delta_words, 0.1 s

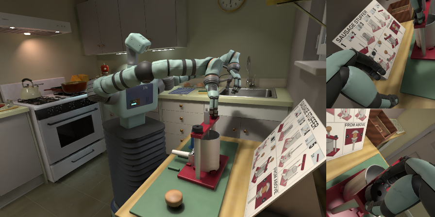R 194 226 684, 0 100 0, -28 0 -96, 28, tips 12 18 104, 17 58 105, 3 58 105. L 341 186 910, -33 94 -9, -27 0 96, 39, tips 13 -13 104, 18 -65 106, 4 -65 105. Base. Camera 448, -2 28 96, 100 6 0

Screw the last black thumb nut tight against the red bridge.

R down 1 ccw 4 close 14t500501500 L right 1 tipaway 0 open 1t500500500i500499500m500499500
